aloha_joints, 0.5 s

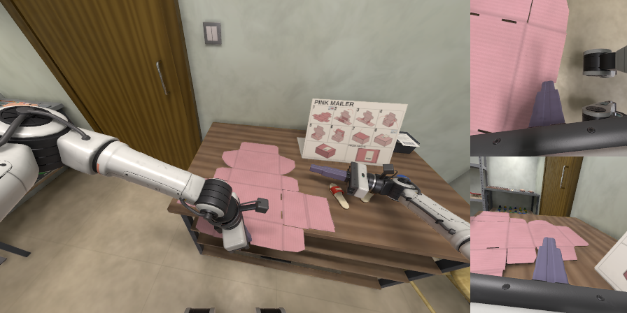R joints 34 50 -41 51 -25 70 -109, 572 -307 754, 47 88 -10, 88 -47 0, 0. L joints 92 17 -116 115 -107 50 23, 337 -36 691, 5 -30 -95, -99 -16 0, 0. Torso joints 233. Base. Head 0 43. Camera 153 0 1207, 73 0 -68, 0 -100 0
[1.607, 0.296, -2.019, 2.014, -1.871, 0.874, 0.408, 0.00, 0.588, 0.877, -0.723, 0.895, -0.439, 1.224, -1.902, 0.00, 0.233, 0.000, 0.000, 0.000, 0.001, 0.750]

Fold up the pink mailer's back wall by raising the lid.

[1.558, 0.284, -2.043, 1.968, -1.913, 0.851, 0.397, 0.00, 0.585, 0.876, -0.722, 0.897, -0.437, 1.218, -1.901, 0.00, 0.232, 0.000, 0.000, 0.000, 0.001, 0.750]
